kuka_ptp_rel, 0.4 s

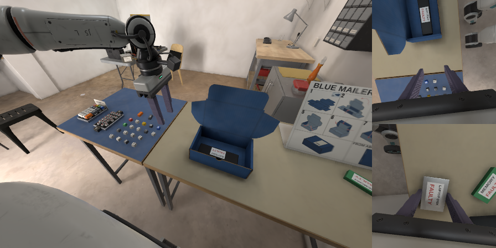R joints 73 79 -78 90 -93 85 -67, 422 -504 16, 0 0 -100, 98 -20 0, 69. L joints 130 52 -120 105 -67 80 -43, 460 253 182, 9 -9 -99, -100 -3 -9, 60. Torso joints 318. Base. Camera 147 33 474, 68 29 -67, 40 -92 0

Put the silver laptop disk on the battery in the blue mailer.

R: PTP_REL {A1 4.01, A2 -2.34, A3 3.53, A4 5.50, A5 0.62, A6 7.79, A7 6.66}
R: GRIP(59.1)
L: PTP_REL {A1 -0.02, A2 -0.04, A3 0.00, A4 -0.06, A5 0.02, A6 0.01, A7 -0.02}
